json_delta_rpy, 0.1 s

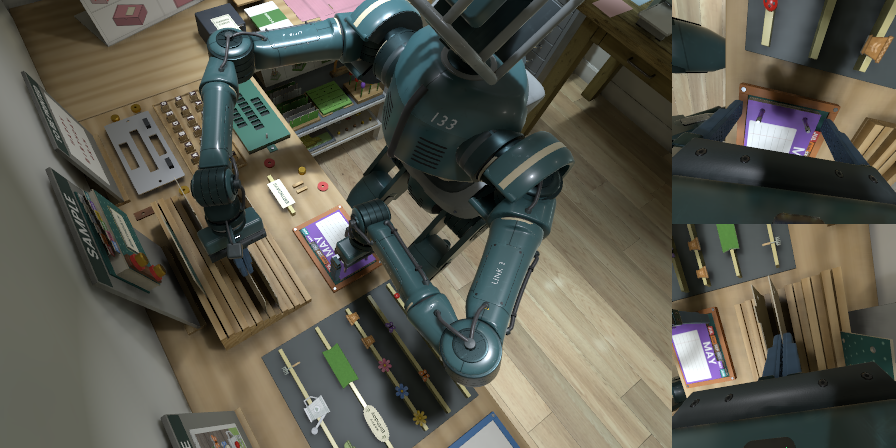R 513 21 136, 1 35 -94, 100 -1 1, 1. L 277 98 35, 0 0 -100, 100 -1 0, 110. Base. Camera 609 367 936, -33 -37 -87, -83 55 9

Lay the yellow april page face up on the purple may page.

{"right": {"position": {"x": 0.0, "y": 0.0, "z": 4.0}, "grip": 0.00}, "left": {"position": {"x": 0.1, "y": 0.0, "z": 7.1}}}
